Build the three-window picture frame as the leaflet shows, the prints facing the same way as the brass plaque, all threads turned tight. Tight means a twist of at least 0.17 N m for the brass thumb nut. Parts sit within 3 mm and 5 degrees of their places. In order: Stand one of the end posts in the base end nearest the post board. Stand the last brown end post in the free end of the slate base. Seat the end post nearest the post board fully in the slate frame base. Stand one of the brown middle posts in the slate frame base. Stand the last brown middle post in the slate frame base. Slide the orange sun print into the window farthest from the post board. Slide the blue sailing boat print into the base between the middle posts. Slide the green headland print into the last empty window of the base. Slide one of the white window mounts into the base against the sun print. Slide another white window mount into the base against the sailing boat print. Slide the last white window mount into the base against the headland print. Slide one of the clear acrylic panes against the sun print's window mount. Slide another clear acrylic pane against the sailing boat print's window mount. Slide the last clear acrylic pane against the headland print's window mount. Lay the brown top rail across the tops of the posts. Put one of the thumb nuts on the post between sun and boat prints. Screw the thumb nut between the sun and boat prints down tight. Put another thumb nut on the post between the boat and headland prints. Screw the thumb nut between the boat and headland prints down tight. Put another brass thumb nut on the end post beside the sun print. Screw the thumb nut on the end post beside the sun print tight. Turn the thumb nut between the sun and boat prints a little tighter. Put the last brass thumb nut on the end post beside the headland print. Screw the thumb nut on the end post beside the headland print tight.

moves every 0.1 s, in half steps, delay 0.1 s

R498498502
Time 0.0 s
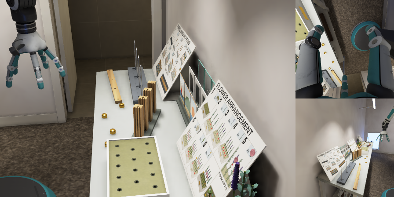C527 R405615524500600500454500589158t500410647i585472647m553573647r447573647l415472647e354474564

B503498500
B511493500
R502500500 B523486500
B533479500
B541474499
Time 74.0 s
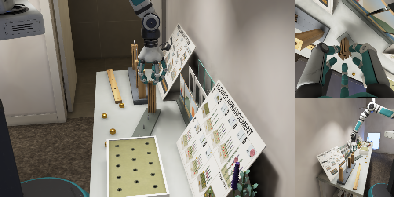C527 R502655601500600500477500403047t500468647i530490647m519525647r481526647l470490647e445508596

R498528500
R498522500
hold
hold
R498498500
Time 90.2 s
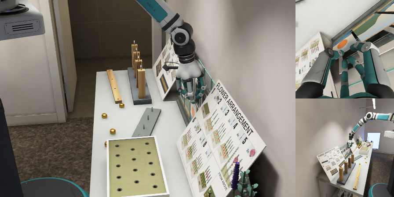C527 R543654560521598502597479511017t500484647i535489647m510514647r490514647l465489647e452528573

R496510499
R494518499
R496520499
R498518502
R498514502
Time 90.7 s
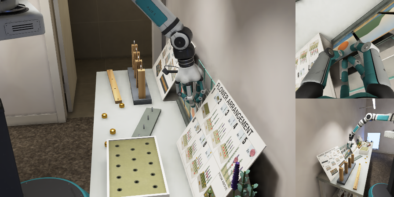C527 R542659560521598502597479511017t500484647i535489647m510513647r490514647l465489647e453531573

hold
R498500500
hold
hold
Rt500510499i494502500m496495500r503495500l506502500
Rm496495499r504495499
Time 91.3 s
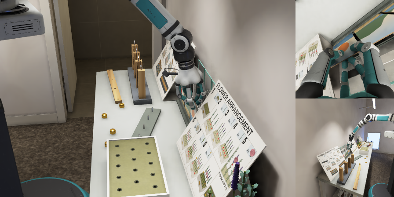C527 R542660560521598502597479511014t500486647i534489647m509513647r491513647l466489647e453532573

Rt500510498m495494498r505494498
Rm494492496r506493496l502501499
Rt500505497m494492495r506492496
Rt500507495m494492495
Rt500509494r507492495
Rt500510493
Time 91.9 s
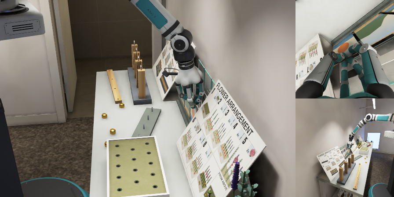C527 R542660560521598502597479511002t500493645i529491647m506508646r494508647l471491646e453532573

Rt500512493
Rt500513493
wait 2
R498486502
R496476501
R496466499
R490464500
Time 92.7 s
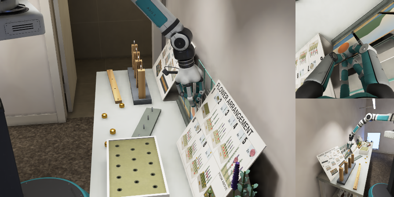C527 R542657560521598502597479511002t500494646i529491647m506508647r494508647l471491646e452529573

R471464501
R450466510502500500500
R437468538
R435470570
R442470591
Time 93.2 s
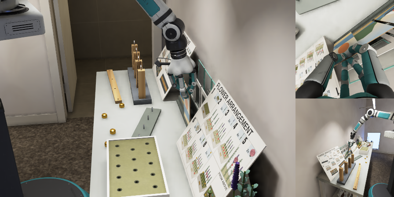C527 R532649565521598503597479511002t500494646i529491647m506508647r494508647l471491646e447513577

R451470597500500502500
R459470598
R463470599
R465468599
R465468599500498502500
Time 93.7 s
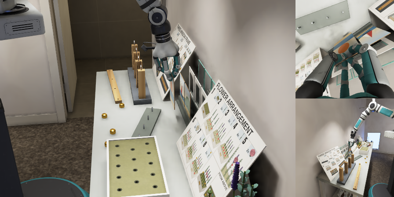C527 R519640594520598503597479511002t500494646i529491647m506508647r494508647l471491646e441500591

R464468601
R466468602
R467468600
R467470600
R467470600
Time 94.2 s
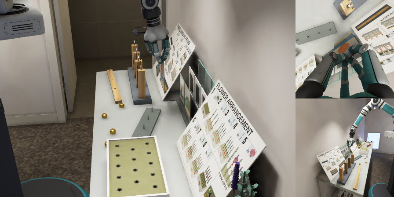C527 R510632621520598502597480511002t500494646i529491647m506508647r494508647l471491646e434493605

R467468600502500502500
R467468600
R467470600
R467468598
R467468598
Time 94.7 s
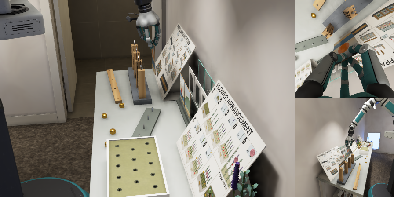C527 R501624649519598502597481511002t500494646i529491647m506508647r494508647l471491646e426489617

R467470600500500502500
R467470600
R467468598
R467468596
R467470598
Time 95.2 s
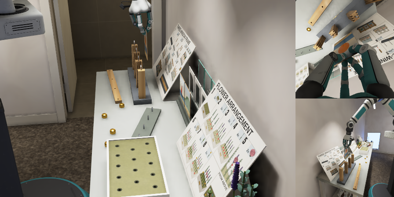C527 R492617676518598502598482511002t500494646i529491647m506508647r494508647l471491646e419488628

R467472598
R467474600502498502500
R467480596
R472498582
R477518563
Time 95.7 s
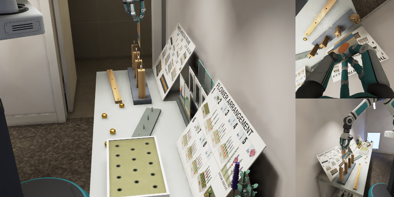C527 R484612700517598502598482512002t500494646i529491647m506508647r494508647l471491646e414493639

R488528532
R497528508
R499516496
hold
hold
